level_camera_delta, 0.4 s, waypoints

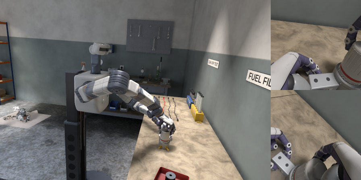R 235 543 1022, -1 100 1, 100 1 0, 50, tips 14 13 124, 24 78 125, 7 78 125, -10 43 56, -22 42 51. L 251 630 1099, -12 65 -76, -99 0 15, 28, tips 14 -25 124, 24 -67 125, 6 -68 125, -10 -42 56, -22 -41 51. Base. Camera 1531, 2 26 97, 100 -7 0

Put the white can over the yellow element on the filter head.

R502500500500609500485t505537491i498482497m499483495r500499500l501500500 L501500500500500500485t504468488i497517495m499517493r500500500l500500500 B499500500
